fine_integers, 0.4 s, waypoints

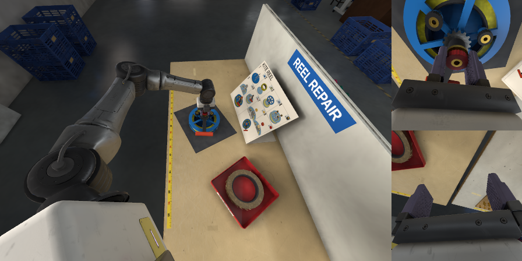R 400 -340 361, 0 0 -100, 0 -100 0, 94. L 538 403 116, 0 0 -100, 84 -54 0, 32. Head 52 60. Camera 200 52 739, 30 39 -87, 79 -61 0
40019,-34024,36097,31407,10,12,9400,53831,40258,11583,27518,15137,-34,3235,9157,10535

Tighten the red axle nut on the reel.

40047,-33962,36103,31410,36,13,9400,53878,40341,11375,31027,4918,-27,0,9130,10534
